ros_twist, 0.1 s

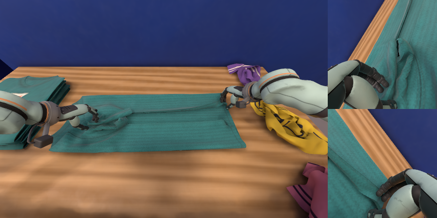R 543 -262 848, 0 0 -100, 98 19 0, 25, tips 13 21 104, 18 58 105, 3 58 105. L 437 263 864, 1 0 -100, -87 50 0, 24, tips 13 -21 104, 18 -58 105, 3 -58 105. Base. Head 0 36. Camera 228 0 1223, 61 0 -80, 0 -100 0

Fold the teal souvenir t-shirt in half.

right_twist: {linear: {x: -0.077, y: 0.006, z: 0.072}, angular: {x: 0.00, y: -0.02, z: 0.22}}
right_gripper: {position: 0.031}
right_thumb: {thumb_x: 0.000, thumb_y: 0.000, thumb_z: 0.000}
right_index: {index_x: 0.000, index_y: 0.000, index_z: 0.000}
right_middle: {middle_x: 0.000, middle_y: 0.000, middle_z: 0.000}
left_twist: {linear: {x: -0.045, y: -0.002, z: 0.064}, angular: {x: 0.00, y: -0.01, z: -0.22}}
left_gripper: {position: 0.033}
left_thumb: {thumb_x: 0.000, thumb_y: 0.000, thumb_z: 0.000}
left_index: {index_x: 0.000, index_y: 0.000, index_z: 0.000}
left_middle: {middle_x: 0.000, middle_y: 0.000, middle_z: 0.000}
cmd_vel: {linear: {x: 0.000, y: 0.000}, angular: {z: 0.00}}
head: {pan: 0.00, tilt: 0.00}
